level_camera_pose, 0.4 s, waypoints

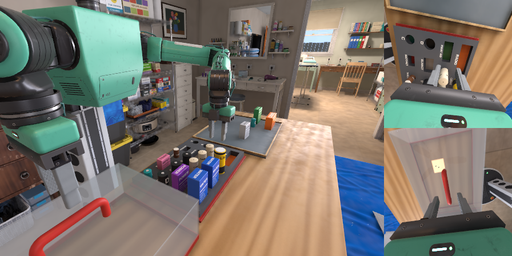R -203 199 225, 0 100 1, -85 0 53, 46. L 94 305 641, 0 100 -1, 84 -1 -55, 38. Camera 608, 0 39 92, 100 1 0
R449550306500600501415500553046 L523576410500600499584499445038

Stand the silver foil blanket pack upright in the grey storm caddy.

R449550306500600500415500553046 L547574439500600500581500441048
